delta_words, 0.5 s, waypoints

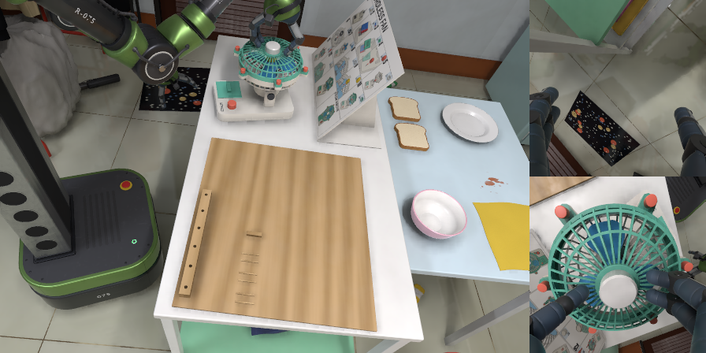R 89 581 890, -7 100 1, -93 -7 36, 60, tips 0 -39 137, 12 38 139, -12 37 138. L -227 1024 1182, 32 92 22, -76 39 -52, 126, tips 0 75 145, 12 -74 147, -12 -74 147. Base. Camera 1578, 9 79 61, 99 -11 0

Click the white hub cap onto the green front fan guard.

R left 25 up 48 near 6 tipaway 3 tipright 4 open 1t500500500i500499500m500500500 L right 0 tipaway 0i500500500m500500500 B500500500
